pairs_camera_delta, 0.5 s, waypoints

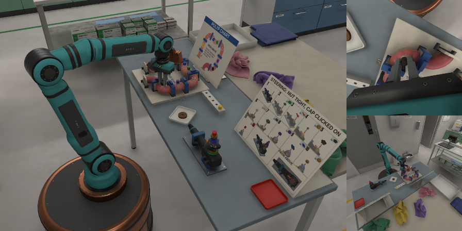R -54 -170 1654, -1 78 62, -87 -32 39, 17. Base. Camera 1848, 0 -78 -63

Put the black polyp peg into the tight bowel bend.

position x=+0 y=+1 z=+1 rotation rx=+0.5 ry=+0.0 rz=+0.1 grip=+11
